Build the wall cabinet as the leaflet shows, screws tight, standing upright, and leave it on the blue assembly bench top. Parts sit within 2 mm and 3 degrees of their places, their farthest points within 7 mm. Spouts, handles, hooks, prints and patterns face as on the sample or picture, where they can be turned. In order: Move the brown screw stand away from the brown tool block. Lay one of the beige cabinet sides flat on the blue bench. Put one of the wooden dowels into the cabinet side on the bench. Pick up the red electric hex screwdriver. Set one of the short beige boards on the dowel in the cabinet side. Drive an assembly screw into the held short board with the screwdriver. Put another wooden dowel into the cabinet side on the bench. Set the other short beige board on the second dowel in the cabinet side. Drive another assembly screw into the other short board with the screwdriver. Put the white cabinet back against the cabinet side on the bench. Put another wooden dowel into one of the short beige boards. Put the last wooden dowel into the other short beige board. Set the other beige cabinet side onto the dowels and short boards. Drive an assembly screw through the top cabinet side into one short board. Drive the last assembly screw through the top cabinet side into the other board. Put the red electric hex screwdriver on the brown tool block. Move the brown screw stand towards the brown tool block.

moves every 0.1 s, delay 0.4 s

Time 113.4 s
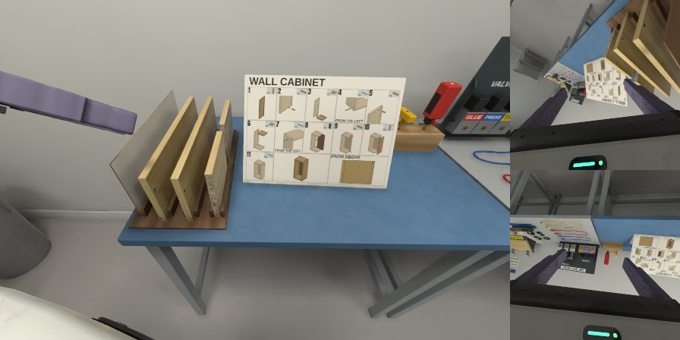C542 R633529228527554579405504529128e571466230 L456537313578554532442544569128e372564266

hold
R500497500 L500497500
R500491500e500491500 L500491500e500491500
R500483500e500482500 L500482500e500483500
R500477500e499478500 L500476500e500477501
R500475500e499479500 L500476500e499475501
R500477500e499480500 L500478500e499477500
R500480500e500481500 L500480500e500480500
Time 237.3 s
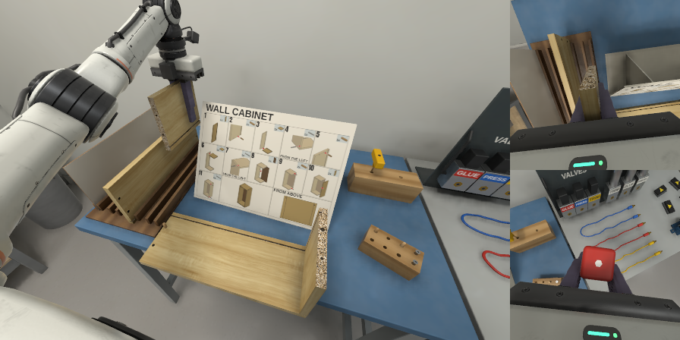C543 R635560292538587532565500424042e633528204 L450577390499600500595501470016e434534321

B448500489
B456501491
B466501492
B477500495
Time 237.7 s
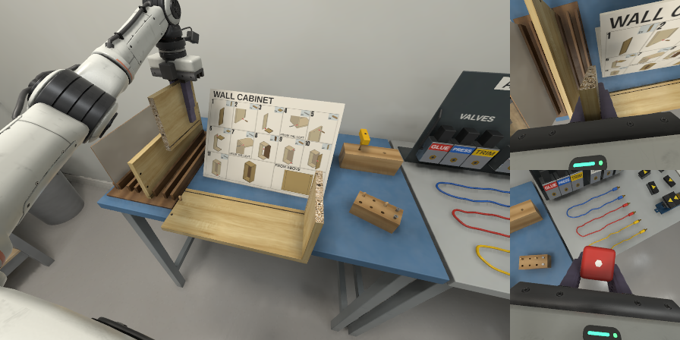C542 R635560292538587533565500424042e633528204 L450577390499600500595501470016e434534321

B488500498
hold
hold
hold
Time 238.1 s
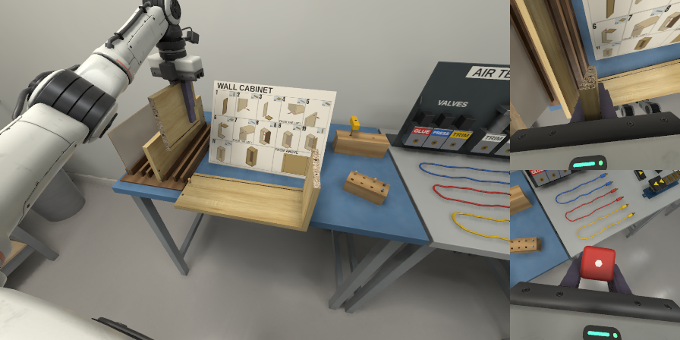C542 R635560292538587533565500424042e633528204 L450577390500600500595500470016e434534322

hold
hold
hold
hold
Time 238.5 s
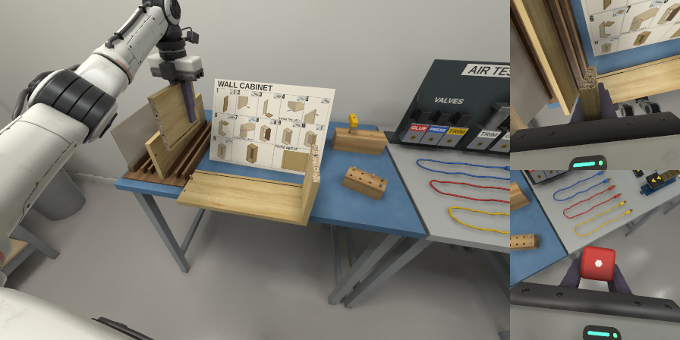C543 R635560292538587533565500424042e633528204 L450577390500600500595500470016e434534321

L500500500502498498500
L501500499505495495500
L501501498510490492500
L501501498513487489500
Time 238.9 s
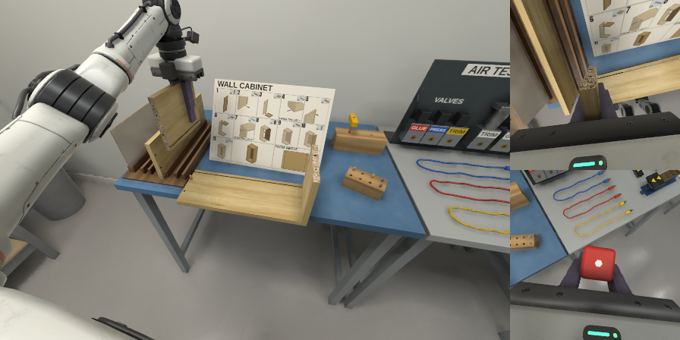C542 R635560292538587533565500424042e633528204 L450577390499600500595500470016e434534321

L500501497516485487500
L500501497518483486500
L499501496520482486500
L498500496521483488500
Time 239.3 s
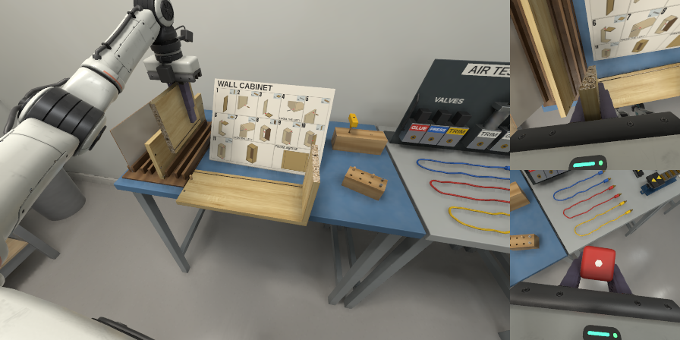C542 R635560292538587533565500424042e633528204 L450577390506599509597496478016e424542319

L497499496522484491500
L497499495523486494500
L496499493524488498500
L495499492524491501500
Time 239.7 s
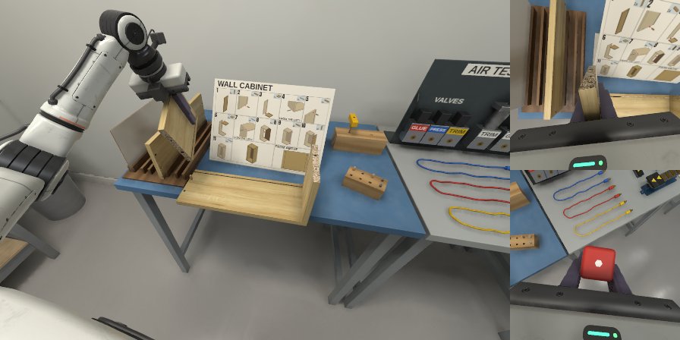C542 R635560292538587533565500424042e633528204 L450579389519590540598480500016e404559308

L495499491525494503500
L496499491525498506500
L496498490525502509500
L496498490524505511500e483498472
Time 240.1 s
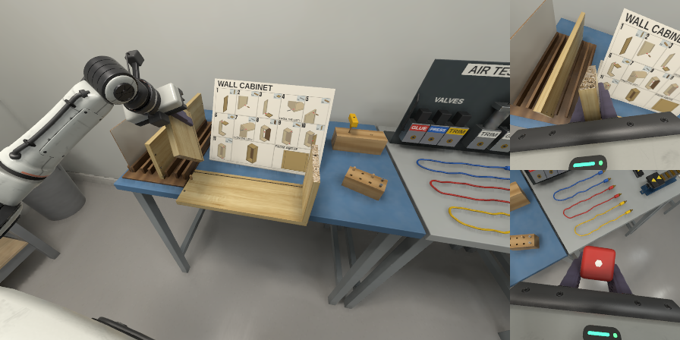C542 R635560292538587533565500424042e633528204 L448579387513567573594469512016e389567293

L498498489523507513500e484495474
L499499489522509514500e486495475
L500505491518510512500e491500477
L500513494513508509500e497508481
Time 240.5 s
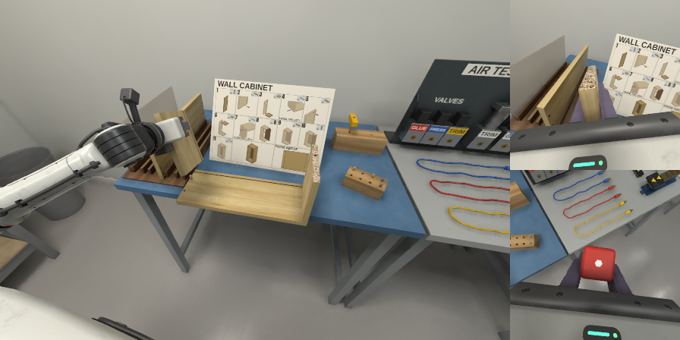C542 R635560292538587533565500424042e633528204 L446578383506535594596474503016e380570279

L500518496507504506500e502513487
L500519498e504514492
L500512500e503509496
Le501502499
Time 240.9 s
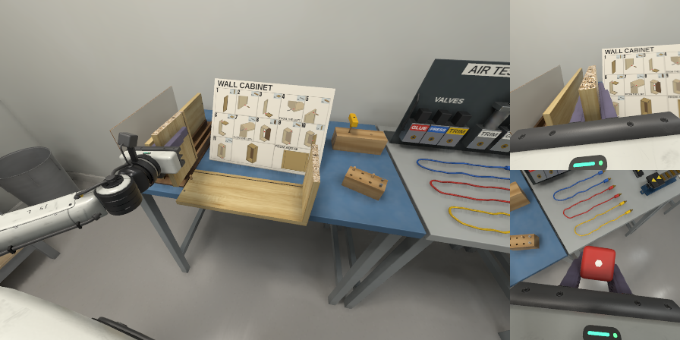C542 R635560292538587533565500424042e633528204 L446579378516505599599494484016e375569268

L499499500
hold
hold
hold
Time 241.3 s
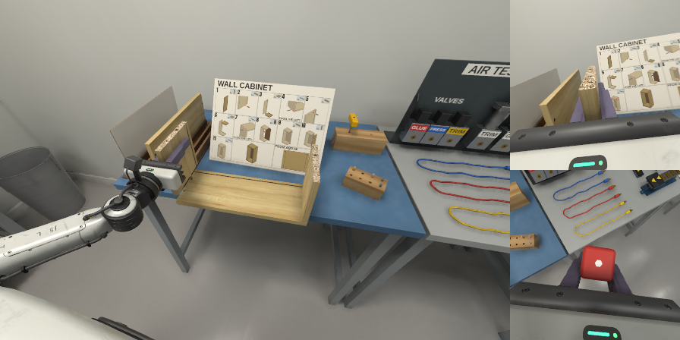C542 R635560292538587533565500424042e633528204 L447587377519500598598500481016e376574264

L500499500
L500499501
hold
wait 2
L500503499
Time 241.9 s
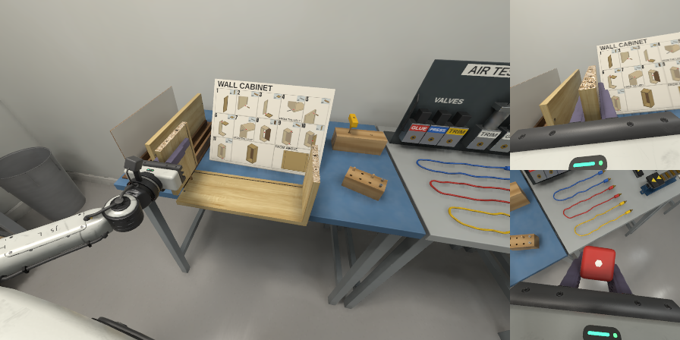C542 R635561292538587533565500424042e633528204 L446587377519500598598500481016e376574264

L500506498501501500500
L499507498
L499506499
L500505499
L500504499
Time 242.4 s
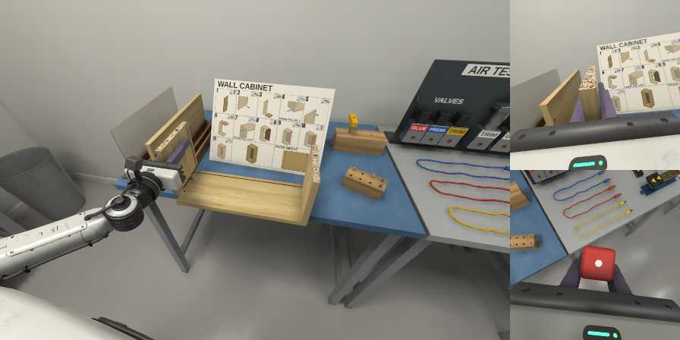C542 R635561292538587533565500424042e633528204 L446588378519500598598500481016e376575264

L500503500
hold
hold
L499504500
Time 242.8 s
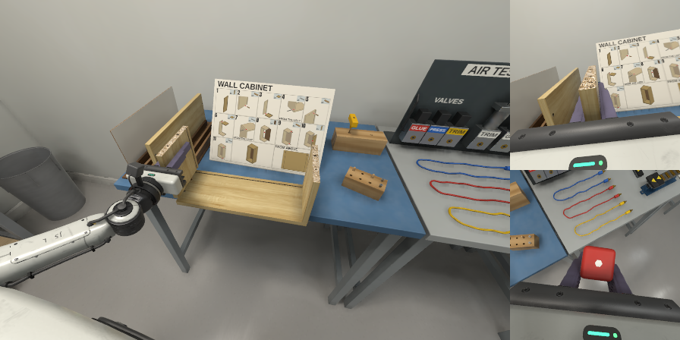C542 R635561292538587533565500424042e633528204 L446591377520499598598500480016e377577262

L499507500499500500500
L499509500
L500512500
L500514500498500500500
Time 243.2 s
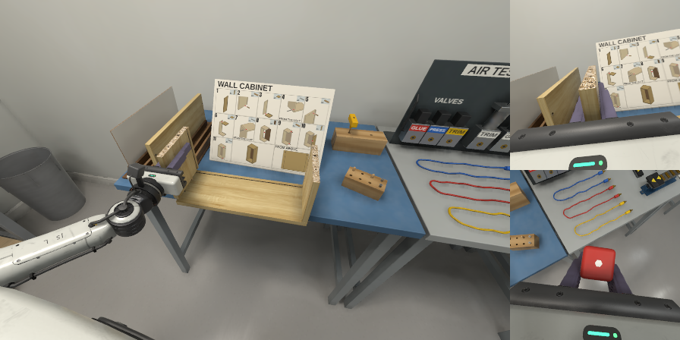C542 R635561292538587533565500424042e633528204 L446591377520499598598500480016e377578262

L499515500
L499518500
L499520500497500501500
L499521500e503505500
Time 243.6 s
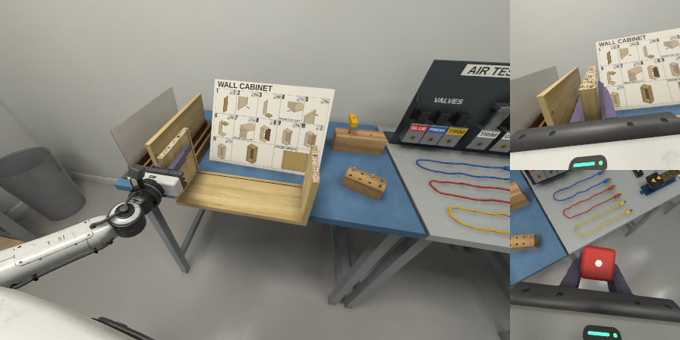C542 R635561292538587533565500424042e633528204 L446592377520499598598500480016e378579262

L499524500e503506499
L499525500496500500500
L499526500
hold
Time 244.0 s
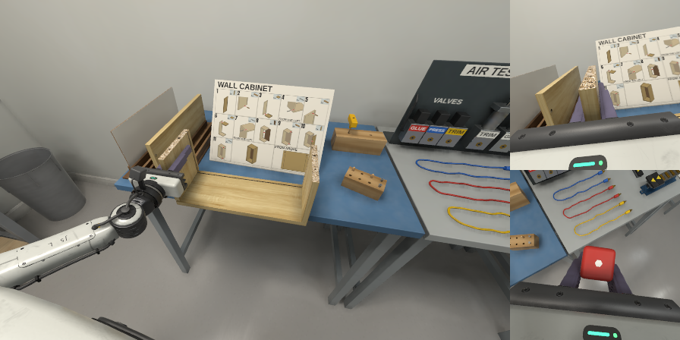C542 R635561292538587533565500424042e633529205 L446593378520499598598500480016e378580262

L499525500
hold
hold
L499518500497500500500
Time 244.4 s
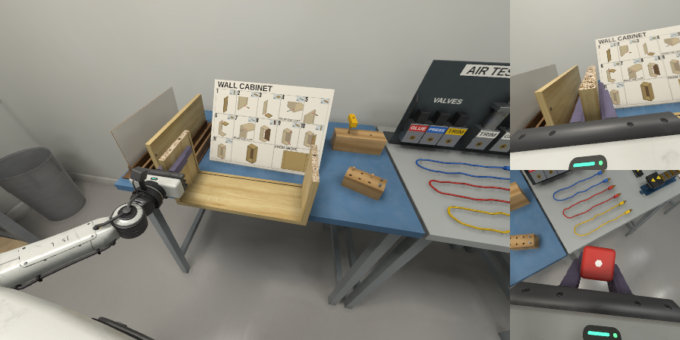C542 R635560292538587533565500424042e633528205 L446594378520499598598500480016e378580263

L500512500498500500500
L500506500499500500500
L500499499500500500500
L502493499501500501500
L504486499501500503500
L510473498502500507500e495485513
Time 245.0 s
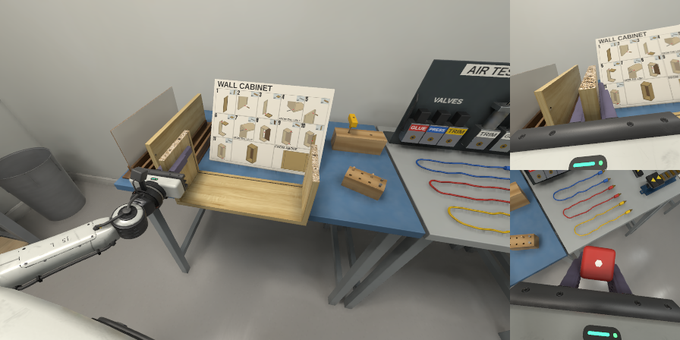C542 R635560292538587533565500424042e633528204 L446594378520500598598500480016e378580262

L514463497503500510500e495480518
L518455496503500513500e496479521
L521449496504500515500e499481524
L519445496504501517500e500479524
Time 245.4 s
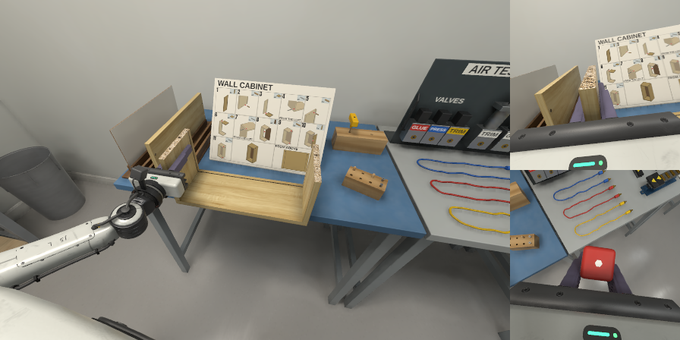C543 R635560292538587532565500424042e633528204 L447592377520500598598502480016e378579262

L515442497504501519500
L510441498505501521500
L507441498506501523500
L504441499506501525500
